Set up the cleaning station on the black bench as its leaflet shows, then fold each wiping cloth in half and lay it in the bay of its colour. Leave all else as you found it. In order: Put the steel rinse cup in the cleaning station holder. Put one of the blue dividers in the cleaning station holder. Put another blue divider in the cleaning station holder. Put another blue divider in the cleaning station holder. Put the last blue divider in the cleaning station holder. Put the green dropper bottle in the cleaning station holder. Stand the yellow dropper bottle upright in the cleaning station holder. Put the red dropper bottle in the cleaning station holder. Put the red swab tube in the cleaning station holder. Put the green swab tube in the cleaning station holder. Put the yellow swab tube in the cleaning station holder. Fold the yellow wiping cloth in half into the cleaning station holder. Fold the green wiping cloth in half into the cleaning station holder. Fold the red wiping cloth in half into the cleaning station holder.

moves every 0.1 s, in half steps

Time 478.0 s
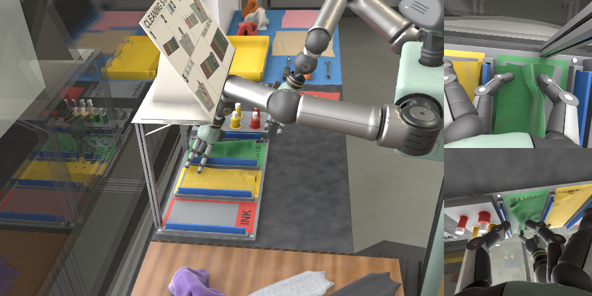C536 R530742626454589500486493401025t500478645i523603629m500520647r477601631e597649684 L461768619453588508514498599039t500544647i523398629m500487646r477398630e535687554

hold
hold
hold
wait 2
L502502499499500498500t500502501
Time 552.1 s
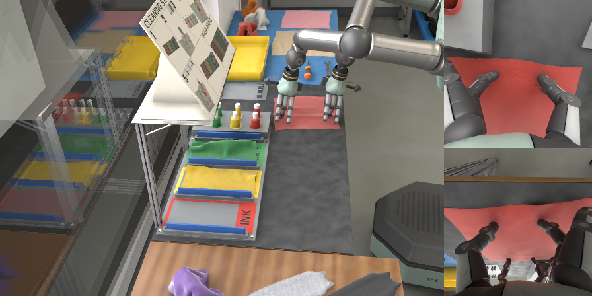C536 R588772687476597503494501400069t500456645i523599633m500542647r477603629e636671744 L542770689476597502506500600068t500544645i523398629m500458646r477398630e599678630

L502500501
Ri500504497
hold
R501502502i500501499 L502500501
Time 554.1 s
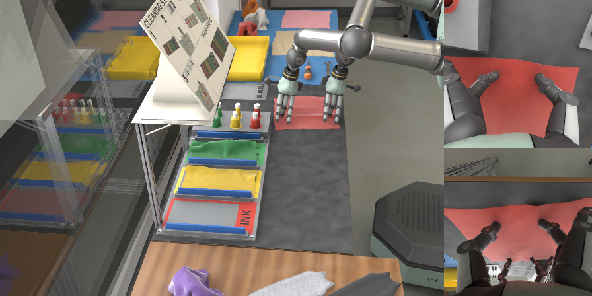C536 R588772687476597502494501400065t500460645i523599632m500543646r477601631e636672745 L542770691476597502505500600061t500539645i523398630m500460646r477399631e599678631

R503510511t500507499i500493505r500494505 L502512507t500491499i500508506m500515499r500506505
R501510509t500508499i500493505m500486498r500494505 L502512507i500507506m500515498r500507505
R502510507t500509499i500493505m500489499r500494505 L503512505t500491499i500506505m500513498r500507505
R503508505t500509500i500493504m500491500r500493505 L501510502t500491499i500507505m500511498r500506504
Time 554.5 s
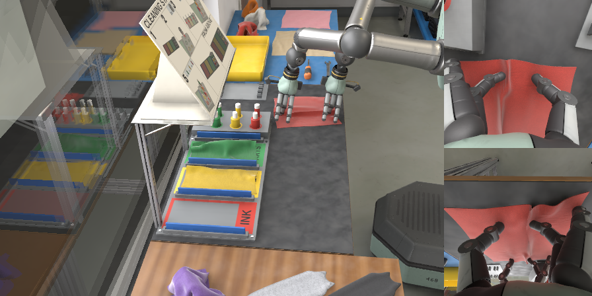C536 R588772690476597503494502400041t500467643i523591638m500526644r477594637e636672746 L542770693476597502506499600042t500533644i523405636m500472645r477408637e599678632

R503508505t500508500i500494504m500493500 L502510501t500491499m500508499r500507504
Rt500508500m500494500 L502510501t500491500m500506500r500507504
R503508505t500506500i500495503m500497500r500498501 L502508501t500493500i500504502m500502501r500506504
Ri500499501m500499500r500499500 L502510501t500495500m500499501r500505503
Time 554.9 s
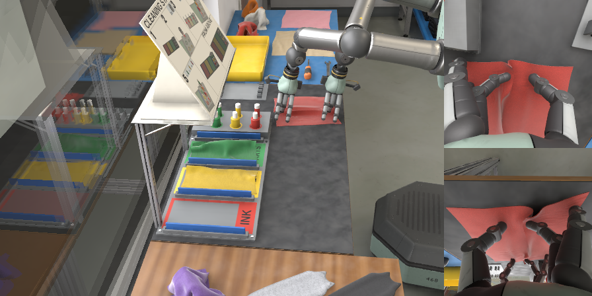C536 R588772691476597503494502400032t500472644i523588640m500521645r477588640e636671747 L543770694476597503506499600030t500528644i523412640m500480644r477412640e599679633

R501508504i500501499m500501501r500501499 L502510499t500496500i500501500m500498501r500502501
R501508502t500502501i500504497m500501501 L502510499i500499499m500498501r500498499
Ri500507495m500501501r500503498 Lt500498501i500495497m500497501r500497498
Ri500509493m500502501r500504497 Li500493496r500495496
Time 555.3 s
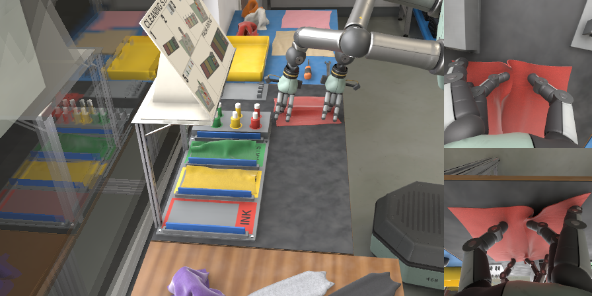C536 R588772691476597503494502400032t500473644i523589640m500523645r477589639e636671747 L543770694476597502505499600030t500526644i523412640m500478645r477411640e599679634

Ri500509493r500506496 Li500493495r500494496
Ri500507495r500506496 Li500494496r500494495
Ri500504497r500505497 Li500496497m500498501r500495496
R501506498502500501500t500497501i500504497m500505501r500503497 L502508494500500500500t500502501i500496497m500495501r500496497
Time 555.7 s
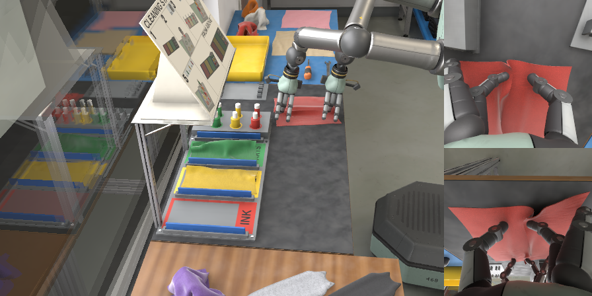C536 R588772691476597503494502400032t500474644i523597634m500523646r477597634e636671747 L543770694476597503505499600031t500526644i523404635m500477646r477406636e599679634

R501504496506500500500t500492501i500505496m500510501r500504496 L500504492504500499500t500508501i500495496m500490501r500497497
R501502496507500498500t500488500m500514501 L501502490504500499500t500512500i500494495m500487501r500495496
R501500496506498500500t500489500i500504496m500516502r500508493 L501502490504500499500t500512500m500485501
R503500497m500517502 L502502492504500499500m500484502
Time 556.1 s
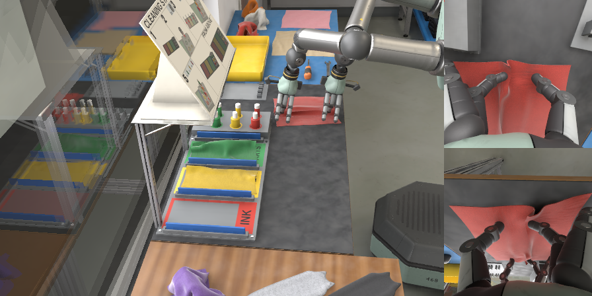C536 R588772691477597508495506400044t500464645i523600631m500526645r477597634e636671743 L542770693476597507506495600044t500535645i523398630m500473645r477404635e598679630

R504502495502500501500i500503497m500517502 L502502492t500504500m500484502r500496497
Ri500503498m500517502 L502504492m500484502r500496496
R502502494m500517502r500502498 L502504492m500484501r500496496
Ri500503497m500517501 L502504492m500484501
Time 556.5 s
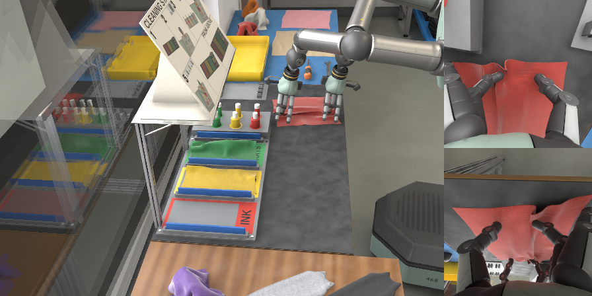C536 R588772691476597508494507400054t500461645i523601631m500533646r477602630e636671743 L542770693476597508506494600055t500539645i523398629m500466646r477400631e598679628

Rm500516501 L502504492m500486501
Ri500501499
R504504495m500513501 L502504494m500489502
hold
Rm500512501 Lm500491502
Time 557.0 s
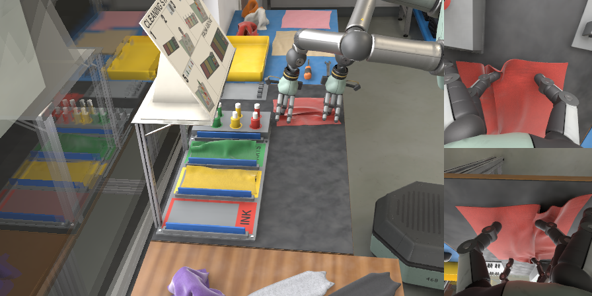C536 R588771690476597508494507400059t500461645i523603629m500538646r477601631e636671743 L543769692476597507506494600060t500539645i523398629m500461646r477398629e598678628

R503502497m500512501
Rm500512502 Lm500492501
hold
R501504496m500509501 Lm500492501
R501504496t500497500m500512500 L501504496t500503500m500490500
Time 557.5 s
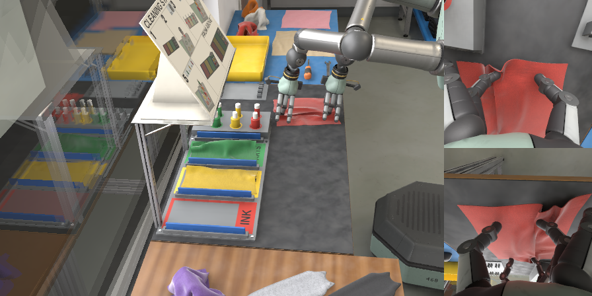C536 R588771690476597508494507400061t500461645i523603629m500540647r477601631e636670743 L543769692476597507506494600060t500539645i523398629m500461647r477398629e598678628

R503500497500500500500t500495500m500514500 L501500496498500499500t500505500m500487500
R502494499498500499500 L501494498496500499500m500486500
R501486502494500500500 L503486503496500501500
R502480507491500501500m500497499 L505480510493500502500m500501500
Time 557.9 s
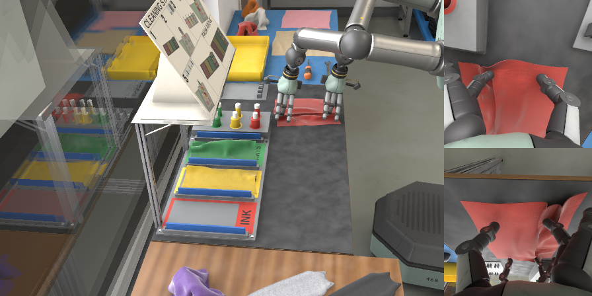C536 R588770690477597506495504400078t500457645i523603629m500553647r477601631e637670745 L542768692477597505505496600076t500543645i523398629m500449647r477398629e599677629

R503484511491500501500m500491499 L508482515491500501500m500508500
R502490513491500501500m500491499 L507488519491500501500m500509500
R502496515492500500500m500494500 L506496521491500501500
R500500515492500500500 L508500521490500499500
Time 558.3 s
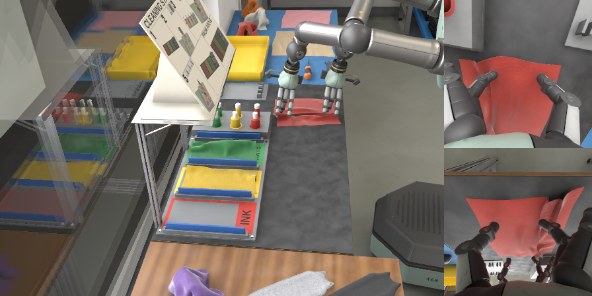C536 R588768692476597499494498400069t500457645i523603629m500544646r477601631e638669752 L543766695476597499505503600069t500543645i523398629m500456647r477398629e600676637

R500502513491500501500 L508502521492500500500
R502504513491500501500 L508502521493500502500
R500508513494500500500 L507506517493500502500
R501512511496500501500 L507512512494500500500
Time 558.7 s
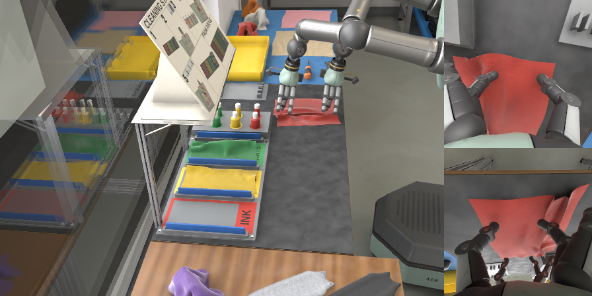C536 R588769695476597493494492400068t500457645i523603629m500542646r477601631e639671759 L545767700475597493505509599068t500543645i523398629m500457647r477398629e601677646

R503512505 L504512507
R503510503498500499500 L503510503
L504504501
hold
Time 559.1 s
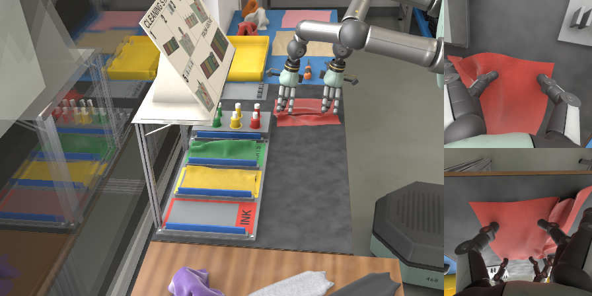C536 R588771696476597492495490401068t500457645i523603629m500542646r477601631e639673761 L545769701476597492505510599068t500543645i523398629m500457647r477398629e602678648

hold
hold
Lt500502500
Rt500499501
R502502501
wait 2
R501504504 L503502503t500503501
R503502509 L504502507
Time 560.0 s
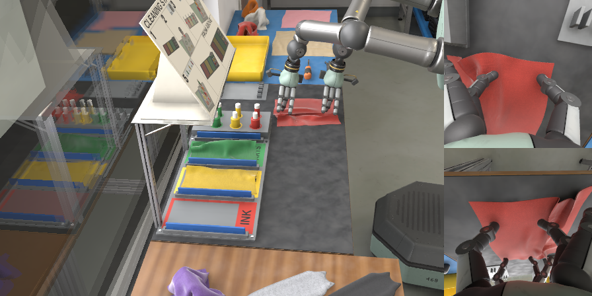C536 R588771696476597492495491401067t500457645i523603629m500542646r477601631e639673760 L545769701476597492505510599067t500542645i523398629m500457647r477398629e602679649

R504502516 L506502514
R505502518t500497500 L507502519
R505502518 L506502521t500506500
R505504518t500495500 L507502519
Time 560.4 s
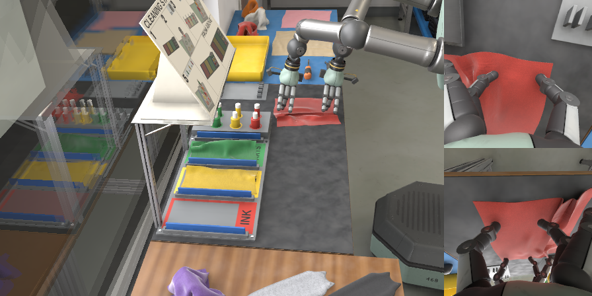C536 R589771699476597492495490401065t500459645i523603629m500542646r477601631e640673763 L545769704476597492505510599066t500541645i523398629m500457647r477398629e602679652

R505502518t500494500 L507502517t500507500
R505502518 L507502517
R505502518t500493500 L507502517t500506500
R505502516t500493500 L505502516t500506500
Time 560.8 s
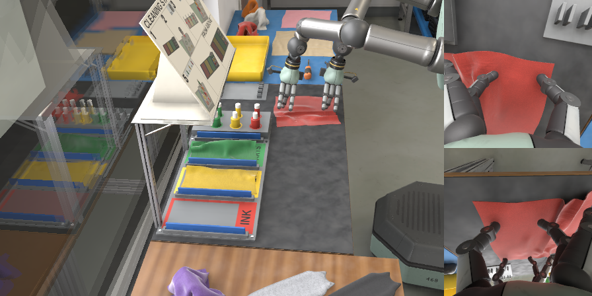C536 R589771702476597492495490401066t500458645i523603629m500542646r477601631e640673766 L546769707476597492505510599068t500543645i523398629m500457647r477398629e603680655

R505502516t500493500 L505502516
R505502516 L507502517
R505502518t500494500 L507502517
R505502518 L507502517
